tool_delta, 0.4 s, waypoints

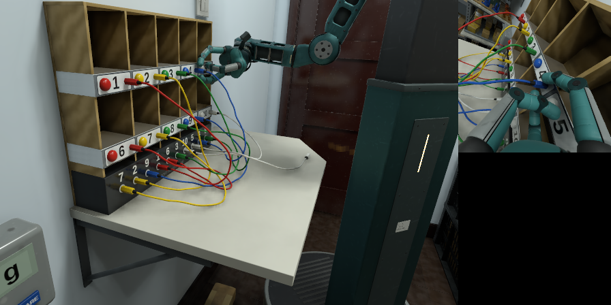R -65 90 891, -71 23 -66, -70 -13 70, 34, tips 0 30 106, 20 11 152, -20 11 152. Base. Camera 353, 1 35 94, 100 -4 0

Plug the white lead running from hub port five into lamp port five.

R500498487500500500496t500500500i498498501m502499501
